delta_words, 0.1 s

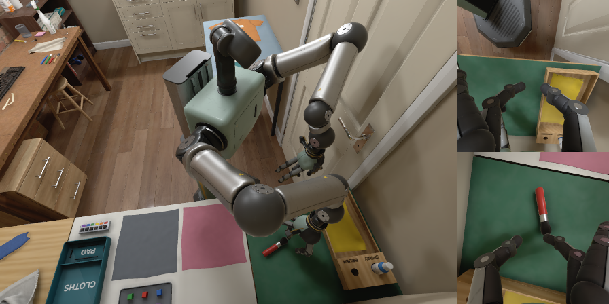R 189 837 183, -29 94 -17, -40 4 92, 35, tips 0 -27 145, 23 102 130, 0 25 147, -23 103 129. L 258 765 427, 0 100 0, 99 0 12, 24, tips 0 22 145, 23 -102 129, 0 -20 146, -23 -102 129. Base. Camera 917, -5 81 58, 100 6 0

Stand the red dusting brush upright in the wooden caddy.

R left 26 down 11 away 12 tipnear 2 ccw 4 tipleft 7 close 1t500500500i500500500m500500500r500500500 L right 0 close 1t500500500i500500500m500500500r500500500
